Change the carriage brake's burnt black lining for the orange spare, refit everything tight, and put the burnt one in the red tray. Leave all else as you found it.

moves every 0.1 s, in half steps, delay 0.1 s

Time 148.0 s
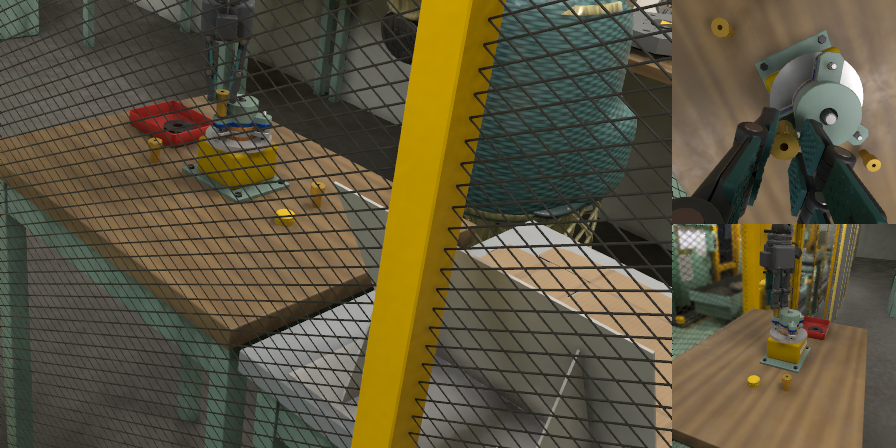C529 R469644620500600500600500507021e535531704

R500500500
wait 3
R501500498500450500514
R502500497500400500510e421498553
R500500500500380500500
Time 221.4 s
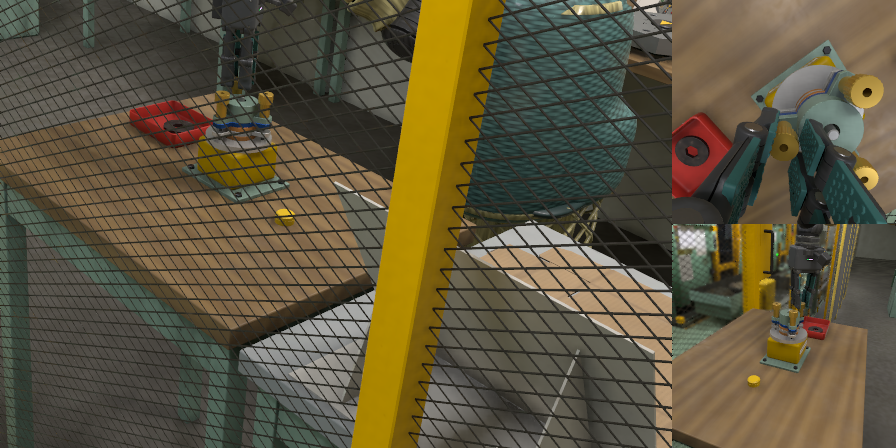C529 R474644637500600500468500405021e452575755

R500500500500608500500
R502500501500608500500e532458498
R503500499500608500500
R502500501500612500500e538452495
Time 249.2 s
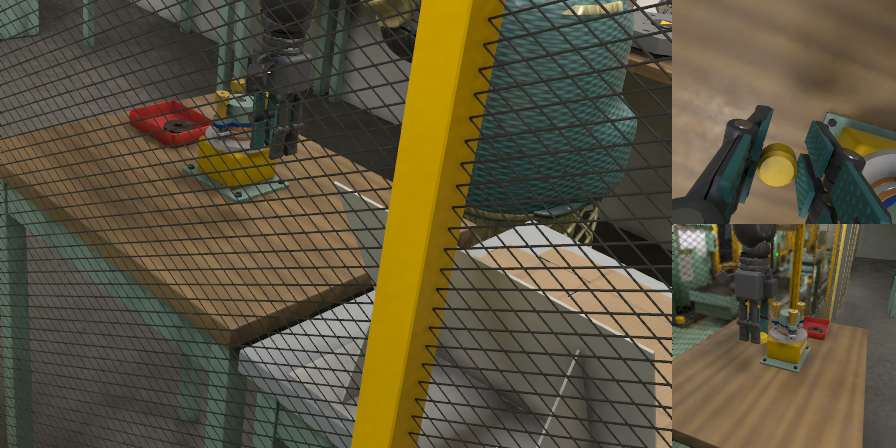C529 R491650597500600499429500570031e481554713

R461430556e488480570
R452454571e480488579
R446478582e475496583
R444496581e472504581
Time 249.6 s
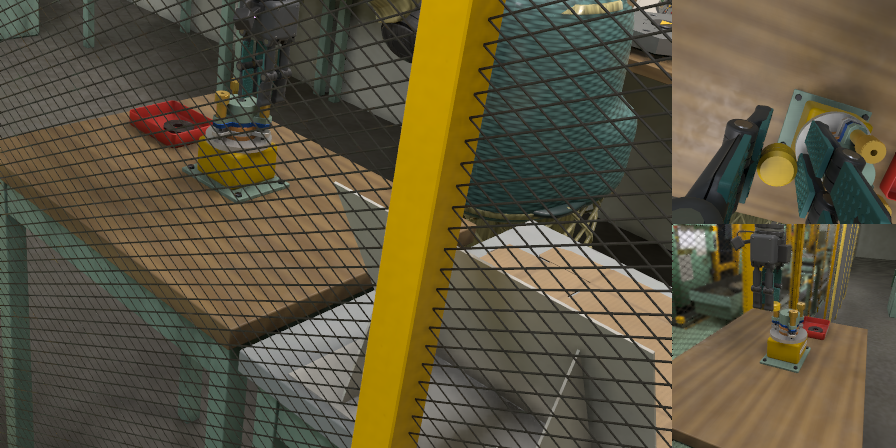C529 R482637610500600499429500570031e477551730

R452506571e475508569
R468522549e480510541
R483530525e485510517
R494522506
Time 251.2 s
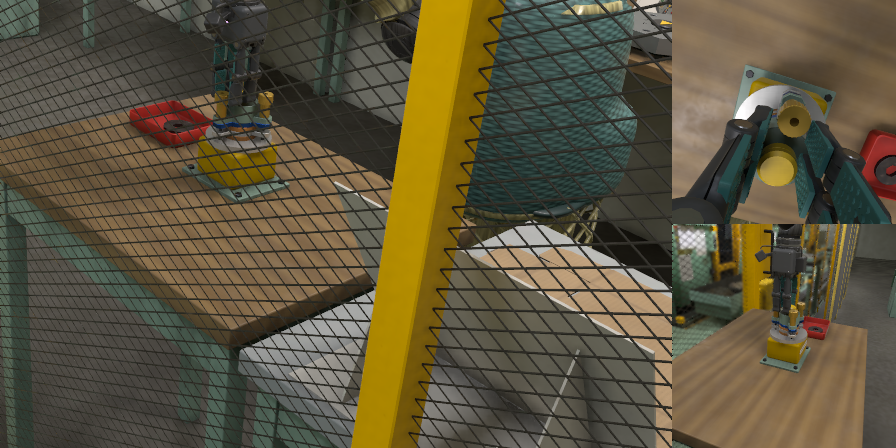C529 R473646624500600500429500570031e471554739

R502516501
hold
hold
R502508501
R502502501e497504501
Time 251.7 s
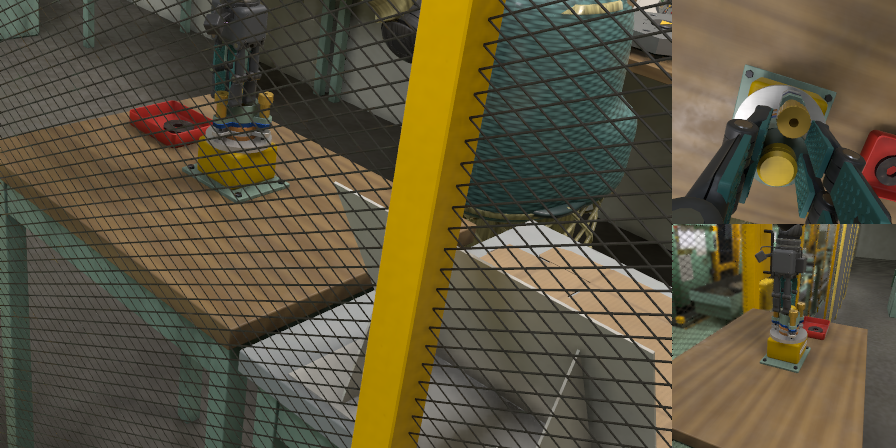C529 R473647624500600500429500570031e471554739

R502498501e497502501
Re499500502
hold
hold
R503496499500500500515
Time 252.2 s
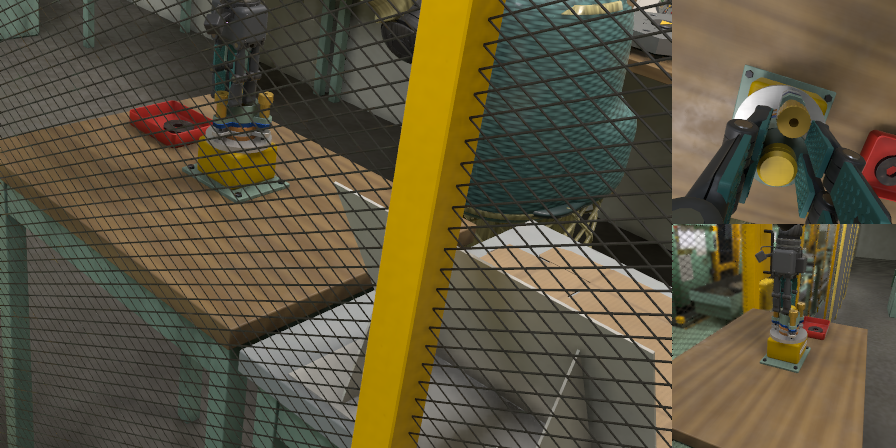C529 R473646624500600500429500570031e471554739

R503496499500500500508
hold
R500500500
hold
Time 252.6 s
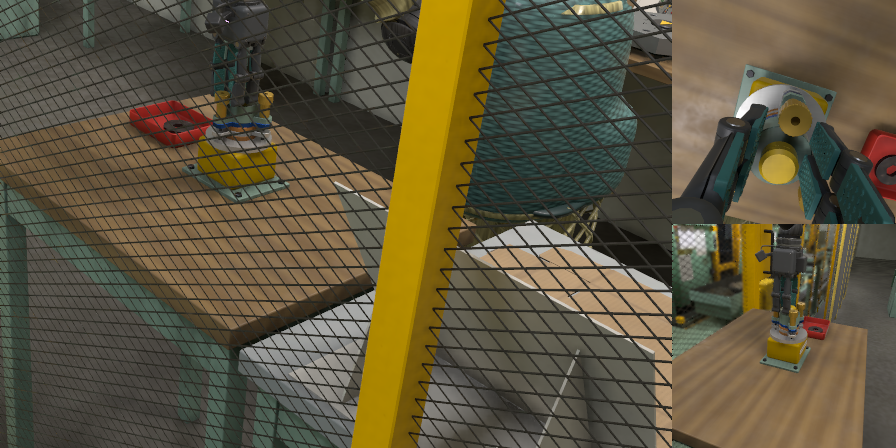C529 R473646624500600500429500570039e471554739

R500498500
R500488500
R500474500
R502454504
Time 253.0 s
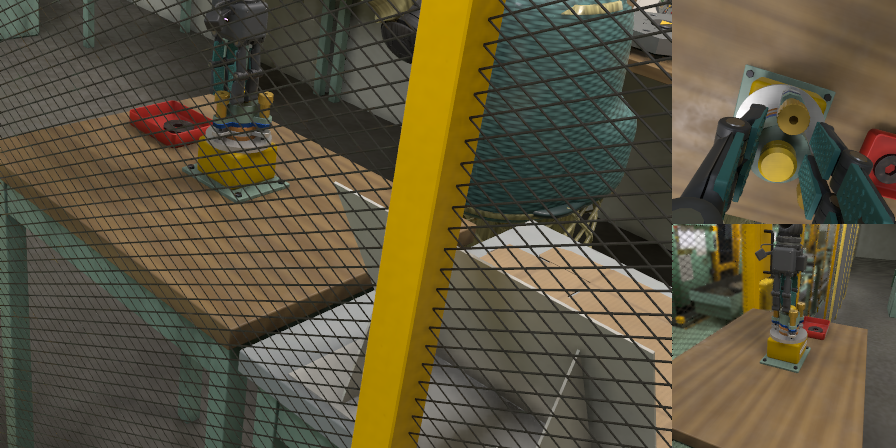C529 R473644624500600500429500570039e472553740

R503438511e511488521
R503430525e509488536
R503432546e509486555
R502444555500500500540e508488561
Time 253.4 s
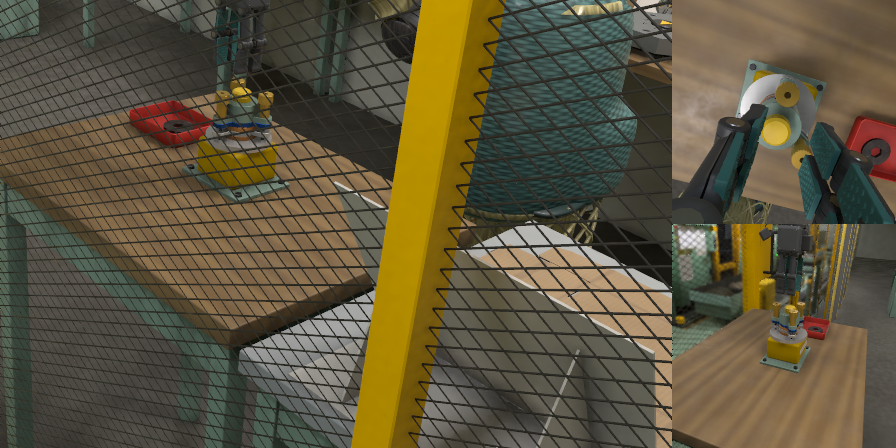C529 R473630630500600500429500570039e474550748

R503458549502500501540e505494550
R501476529502500501535e503498530
R501492510
hold
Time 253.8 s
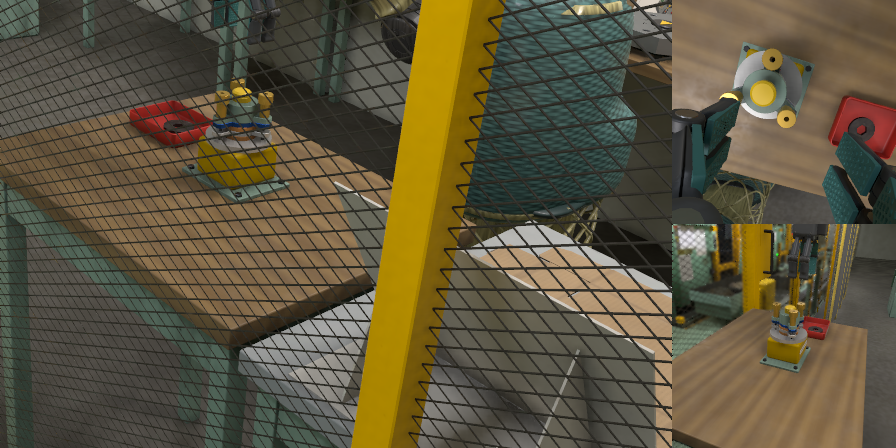C529 R474624636499600500428500570080e474549756

R500500500
R500500500
hold
hold
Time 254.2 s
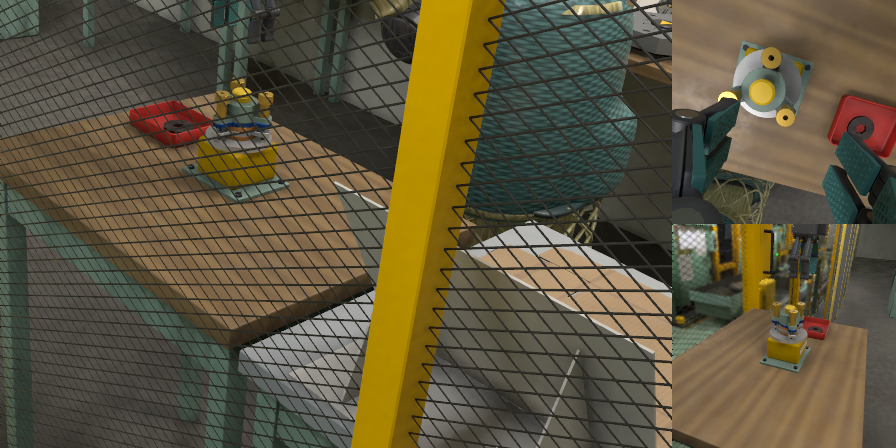C529 R474624637500600500429500570080e475549756

hold
hold
hold
hold
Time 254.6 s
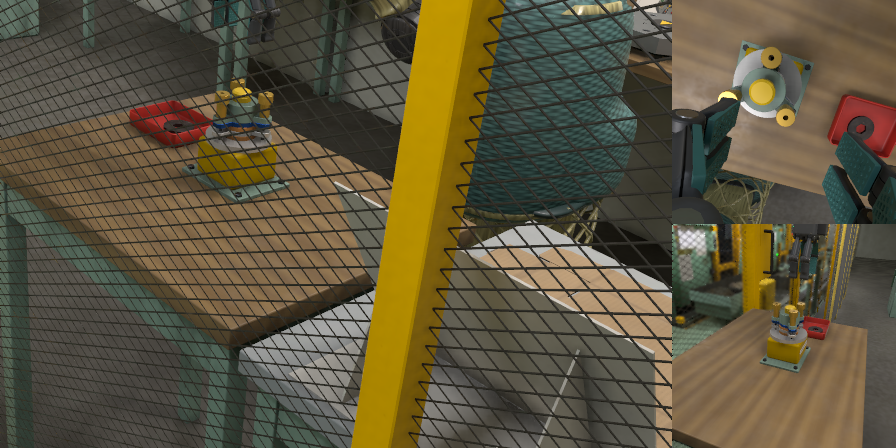C529 R474624637500600500429500570080e475549756

hold
hold
hold
hold
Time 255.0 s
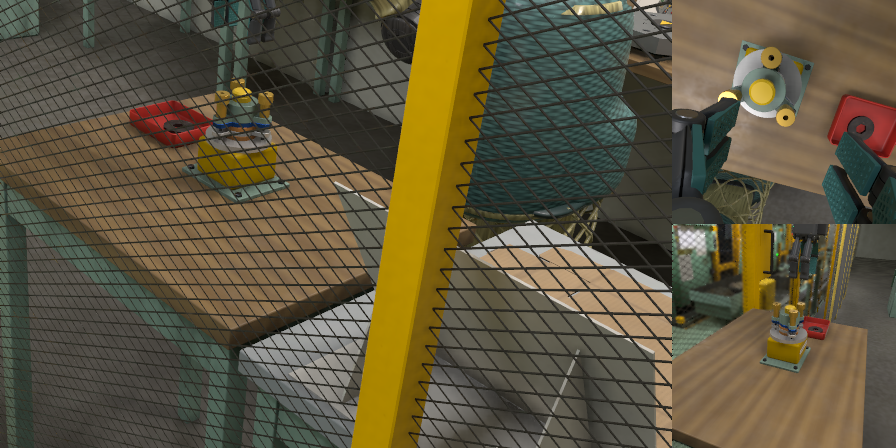C529 R474624637500600500429500570080e475549756

done
